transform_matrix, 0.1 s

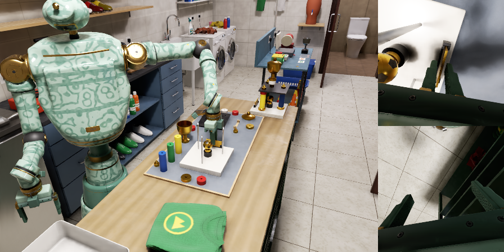R 374 -235 806, 0 0 -100, 0 100 0, 110. L 291 525 923, 2 3 -100, -73 68 1, 16. Base. Camera 1295 78 1581, -84 27 -46, 32 95 -3
right matrix: -1.000 0.000 -0.001 0.374 0.000 1.000 0.000 -0.235 0.001 0.000 -1.000 0.806; gripper: 0.110
left matrix: -0.678 -0.735 0.022 0.291 -0.734 0.678 0.033 0.525 -0.039 0.006 -0.999 0.923; gripper: 0.016
base: 0.000 0.000 0.000

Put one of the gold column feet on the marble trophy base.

right matrix: -1.000 0.000 0.000 0.374 0.000 1.000 0.001 -0.235 0.000 0.001 -1.000 0.806
left matrix: -0.677 -0.735 0.030 0.291 -0.734 0.678 0.036 0.525 -0.047 0.002 -0.999 0.948
